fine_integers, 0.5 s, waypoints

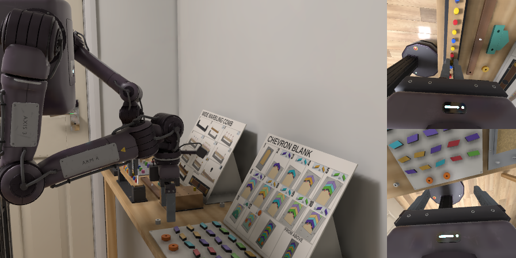R 360 -105 124, 0 0 -100, 0 -100 0, 110. L 296 432 85, 0 0 -100, 99 16 0, 8. Base. Camera 229 -1284 531, 16 97 -17, 99 -17 -1
36011,-10454,12402,31397,1,-33,11000,29636,43201,8468,20307,23920,2,752,0,0,0

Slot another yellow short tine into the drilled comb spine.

36024,-10442,12402,31386,2,-15,11000,29633,43189,7549,20306,23931,-4,2210,3,0,-3
